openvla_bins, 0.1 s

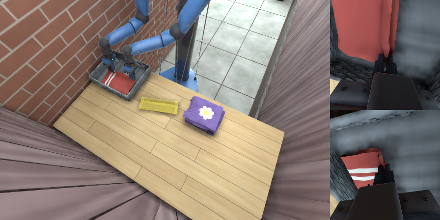R -398 -303 1168, -5 55 83, 48 -72 50, 4. L -238 -239 1131, -5 55 83, 49 -71 50, 9. Base. Camera 977, -3 -41 -91

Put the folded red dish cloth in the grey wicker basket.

129 127 131 127 128 130 4 129 128 132 127 127 128 13 128 128 128
